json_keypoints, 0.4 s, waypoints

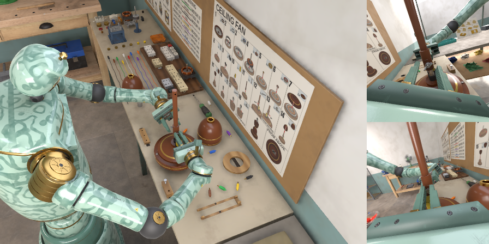R 524 -18 165, -5 100 2, 100 5 -1, 10. L 524 47 160, -1 -100 0, -87 1 -49, 41. Base. Camera 212 -854 1103, 27 67 -70, 93 -38 -1
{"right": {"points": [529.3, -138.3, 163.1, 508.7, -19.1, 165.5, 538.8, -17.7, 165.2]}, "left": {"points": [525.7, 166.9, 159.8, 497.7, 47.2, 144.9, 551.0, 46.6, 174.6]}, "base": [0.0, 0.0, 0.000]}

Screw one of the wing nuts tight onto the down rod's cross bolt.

{"right": {"points": [529.0, -138.0, 163.3, 513.3, -18.6, 165.9, 533.2, -17.6, 165.7]}, "left": {"points": [523.7, 167.6, 158.9, 494.1, 47.8, 169.8, 551.2, 47.3, 148.2]}}
